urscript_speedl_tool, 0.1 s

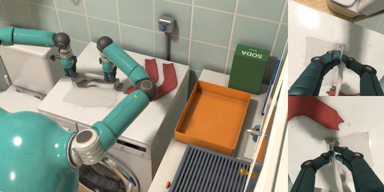R -187 1246 1304, 5 99 11, -33 12 -93, 0, tips 0 -13 144, 12 3 147, -12 4 146. L -383 1241 1333, 3 99 12, 16 -13 98, 0, tips 0 21 143, 12 5 144, -12 5 144. Base. Camera 2181, -2 72 69, 100 3 0

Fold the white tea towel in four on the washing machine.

speedl(in_tool([-0.031, -0.218, -0.021, 0.48, 0.03, -0.02]), a=5) # right
rq_move(255) # right
set_thumb([0.000, 0.000, 0.000]) # right
set_index([0.000, 0.000, 0.000]) # right
set_middle([0.000, 0.000, 0.000]) # right
speedl(in_tool([-0.003, 0.207, -0.024, -0.41, 0.07, 0.03]), a=5) # left
rq_move(255) # left
set_thumb([0.000, 0.000, 0.000]) # left
set_index([0.000, 0.000, 0.000]) # left
set_middle([0.000, 0.000, 0.000]) # left
set_base([0.000, 0.000, 0.00])
